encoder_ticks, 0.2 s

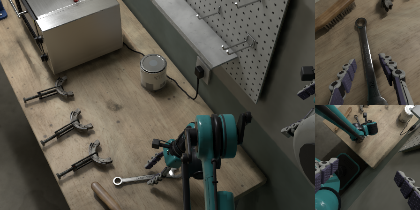R joints 24 -41 81 22 76 122, 299 -197 517, 37 23 -90, 52 -85 0, 116. L joints -28 70 161 -35 94 96, 560 57 34, 21 53 -82, 93 -36 0, 52. Torso joints 383. Camera -60 392 1349, 52 -30 -80, -50 -87 0
2319,1577,2965,2294,2908,3436,116,1726,2839,3875,1653,3118,3141,52,383

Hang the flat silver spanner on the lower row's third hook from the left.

2319,1576,2964,2294,2908,3436,116,1728,2859,3884,1654,3117,3140,52,383
